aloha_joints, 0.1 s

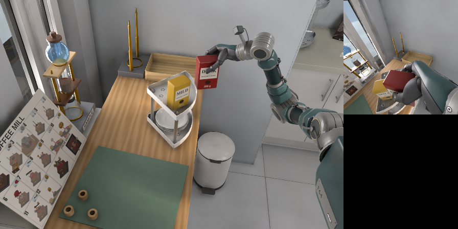R joints -1 56 53 124 46 -101 82, 408 -509 368, 69 20 -70, 24 -97 -4, 46, tips 15 14 124, 21 75 125, 4 75 125, -13 75 121, -28 74 109. Torso joints 754. Base. Camera 527 436 993, 0 -73 -69, -100 -5 5
[-0.011, 0.978, 0.928, 2.167, 0.800, -1.761, 1.432, 0.48, 0.015, 0.014, 0.124, 0.021, 0.075, 0.125, 0.004, 0.075, 0.125, -0.013, 0.075, 0.121, -0.028, 0.074, 0.109, 0.754, 0.000, 0.000, 0.000]

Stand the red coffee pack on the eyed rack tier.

[-0.004, 0.975, 0.908, 1.972, 0.766, -1.563, 1.338, 0.32, 0.015, 0.026, 0.123, 0.021, 0.068, 0.124, 0.004, 0.072, 0.125, -0.013, 0.073, 0.121, -0.028, 0.073, 0.109, 0.754, 0.000, 0.000, 0.000]
